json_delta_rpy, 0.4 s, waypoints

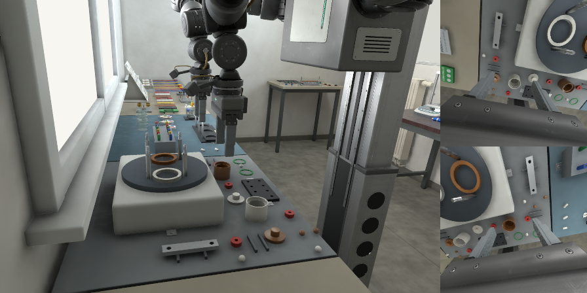R 404 -158 215, 0 0 -100, 1 -100 0, 78. L 395 174 224, 0 0 -100, 2 -100 0, 78. Base. Camera 554 829 454, -21 -92 -33, -98 21 4

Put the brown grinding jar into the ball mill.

{"right": {"position": {"x": -74.8, "y": 38.5, "z": -132.7}, "rotation": {"roll": 0.0, "pitch": 0.1, "yaw": 0.5}}, "left": {"position": {"x": -93.1, "y": -28.5, "z": -129.0}, "rotation": {"roll": 0.0, "pitch": 0.0, "yaw": 0.5}}, "base": {"forward": 0.2, "left": 0.0, "turn_left": 0.0}}
